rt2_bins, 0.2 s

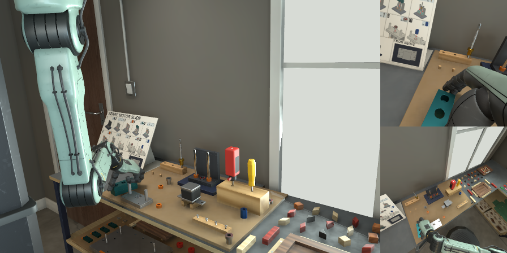R 436 386 52, 3 41 -91, 100 -7 0, 115, tips 19 -13 148, 31 125 149, 8 126 149, -13 49 79. Base. Camera -233 -786 641, 66 71 -26, 72 -69 -6

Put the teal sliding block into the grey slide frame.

0 128 128 126 128 128 128 1 128 128 128 128 128 128 128 128 128 128 128 128 128 128 128
